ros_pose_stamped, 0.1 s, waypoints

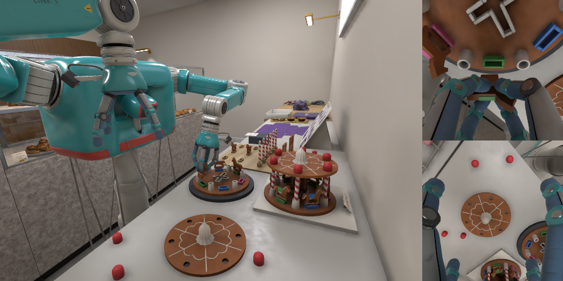R 335 -246 1136, 0 -1 -100, 0 100 -1, 126, tips 0 -73 123, 72 0 123, 0 72 123, -72 0 123. L 327 43 942, -15 -24 -96, 95 24 -21, 11, tips 0 13 123, 12 0 122, 0 -12 122, -12 0 123. Base. Camera 671 -536 1224, -45 85 -27, 89 45 -5
right_pose: {position: {x: 0.3347, y: -0.2461, z: 1.1363}, orientation: {x: 0.000, y: 1.000, z: -0.003, w: 0.001}}
right_gripper: {position: 0.1261}
right_thumb: {thumb_x: 0.0000, thumb_y: -0.0726, thumb_z: 0.1232}
right_index: {index_x: 0.0724, index_y: 0.0000, index_z: 0.1233}
right_middle: {middle_x: 0.0000, middle_y: 0.0724, middle_z: 0.1233}
right_ring: {ring_x: -0.0724, ring_y: 0.0000, ring_z: 0.1233}
left_pose: {position: {x: 0.3266, y: 0.0427, z: 0.9420}, orientation: {x: 0.600, y: 0.787, z: -0.142, w: 0.012}}
left_gripper: {position: 0.0115}
left_thumb: {thumb_x: 0.0000, thumb_y: 0.0125, thumb_z: 0.1227}
left_index: {index_x: 0.0125, index_y: 0.0000, index_z: 0.1223}
left_middle: {middle_x: 0.0000, middle_y: -0.0124, middle_z: 0.1225}
left_ring: {ring_x: -0.0115, ring_y: 0.0000, ring_z: 0.1234}
base: {forward: 0.0000, left: 0.0000, turn_left: 0.000}

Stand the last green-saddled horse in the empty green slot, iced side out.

right_pose: {position: {x: 0.3345, y: -0.2459, z: 1.1364}, orientation: {x: 0.000, y: 1.000, z: 0.000, w: -0.001}}
left_gripper: {position: 0.0000}
left_thumb: {thumb_x: 0.0000, thumb_y: 0.0066, thumb_z: 0.1198}
left_index: {index_x: 0.0054, index_y: 0.0020, index_z: 0.1192}
left_middle: {middle_x: -0.0010, middle_y: -0.0062, middle_z: 0.1194}
left_ring: {ring_x: -0.0016, ring_y: 0.0020, ring_z: 0.1185}
base: {forward: 0.0003, left: 0.0001, turn_left: -0.001}
